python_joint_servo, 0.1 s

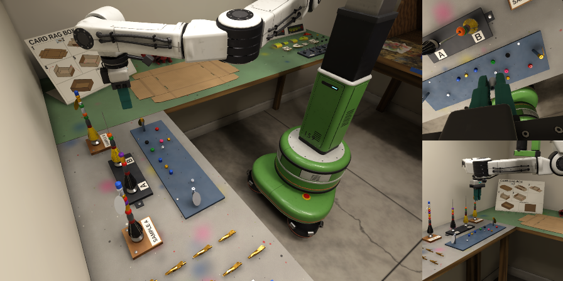R joints -28 83 88 72 -83 -90 -31, 890 -112 1039, 0 0 -100, -24 -97 0, 12. Torso joints 507. Base. Camera 1029 573 1447, -42 -63 -65, -84 55 0
arm.servo_j([-0.483, 1.454, 1.530, 1.261, -1.447, -1.575, -0.534])
arm.gripper.move(0.012)
torso.move(0.507)
base.move(0.000, 0.000, 0.000)

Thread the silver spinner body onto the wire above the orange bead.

arm.servo_j([-0.441, 1.501, 1.480, 1.114, -1.468, -1.622, -0.539])
arm.gripper.move(0.000)
